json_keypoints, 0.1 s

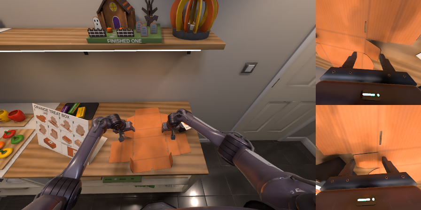R 598 -147 16, 26 3 -96, -1 100 3, 82. L 597 141 65, 27 -17 -95, -3 98 -19, 69. Base. Head -7 46. Camera 134 -8 785, 69 -9 -72, -12 -99 0
{"right": {"points": [567.1, -150.4, 131.5, 598.7, -197.7, 14.3, 598.0, -95.8, 17.3]}, "left": {"points": [564.9, 161.6, 178.6, 596.1, 184.4, 56.5, 598.4, 96.9, 73.4]}, "base": [0.0, 0.0, 0.000], "head": [-0.122, 0.800]}

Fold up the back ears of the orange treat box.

{"right": {"points": [566.8, -145.2, 128.7, 598.4, -190.2, 10.9, 597.1, -90.1, 14.9]}, "left": {"points": [564.9, 146.7, 187.7, 595.6, 147.7, 66.0, 597.1, 77.4, 88.1]}, "base": [0.0, 0.0, -0.001]}
